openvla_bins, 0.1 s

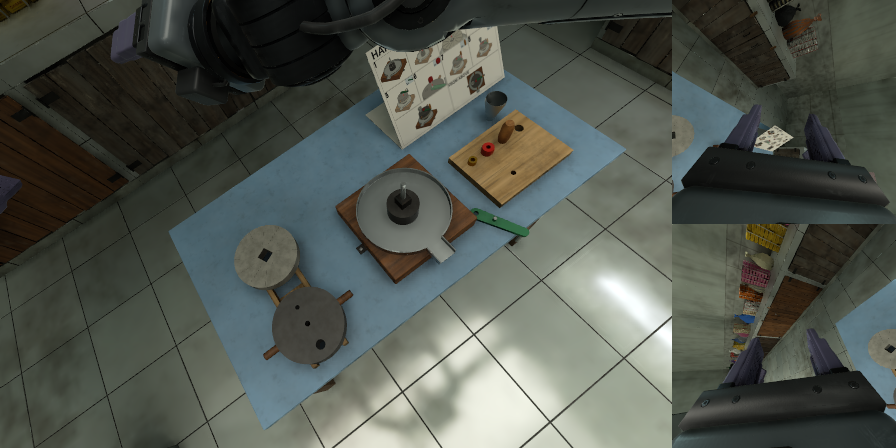R -186 -172 349, -76 -17 62, 63 5 78, 62. L -358 -64 337, 3 -75 66, 33 -62 -71, 62. Base. Camera 867, -18 -40 -90

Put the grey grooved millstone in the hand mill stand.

129 131 134 128 128 128 168 129 131 134 128 128 128 168 128 128 128
